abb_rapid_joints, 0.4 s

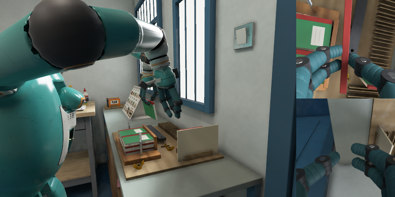R joints 83 71 -59 108 85 -89 -37, 494 -244 265, 26 0 -96, -4 100 -1, 15, tips 0 -17 145, 12 16 147, -12 16 147. L joints 132 27 -127 81 -55 73 69, 502 99 248, 8 36 -93, 97 18 16, 3, tips 0 9 145, 12 -10 146, -12 -10 146. Torso joints 485. Base. Camera 286 -734 392, 24 96 -15, 97 -25 -4
T_ROB_R: MoveAbsJ [83.2,70.6,-58.9,107.8,85.2,-88.8,-36.8], vmax, fine, tool0;
T_ROB_R: g_MoveTo 15.3;
T_ROB_R: Set_thumb [0.0,-16.7,145.4];
T_ROB_R: Set_index [11.5,15.6,146.6];
T_ROB_R: Set_middle [-11.5,16.0,146.8];
T_ROB_L: MoveAbsJ [132.5,27.2,-126.8,80.7,-55.3,72.8,69.0], vmax, fine, tool0;
T_ROB_L: g_MoveTo 2.5;
T_ROB_L: Set_thumb [0.0,9.3,144.7];
T_ROB_L: Set_index [11.5,-10.3,146.2];
T_ROB_L: Set_middle [-11.5,-10.4,146.0];
Set_torso [484.9];
Set_base [0.0,0.0,0.0];

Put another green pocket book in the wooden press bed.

T_ROB_R: MoveAbsJ [83.2,70.6,-58.8,107.9,85.1,-88.9,-36.7], vmax, fine, tool0;
T_ROB_R: g_MoveTo 15.9;
T_ROB_R: Set_thumb [0.0,-16.9,145.7];
T_ROB_R: Set_index [11.5,15.9,146.8];
T_ROB_R: Set_middle [-11.5,16.3,146.9];
T_ROB_L: MoveAbsJ [129.3,29.5,-126.3,79.5,-47.8,81.6,105.6], vmax, fine, tool0;
T_ROB_L: g_MoveTo 0.0;
T_ROB_L: Set_thumb [0.0,-17.9,127.9];
T_ROB_L: Set_index [11.5,12.0,134.7];
T_ROB_L: Set_middle [-11.5,11.7,135.4];
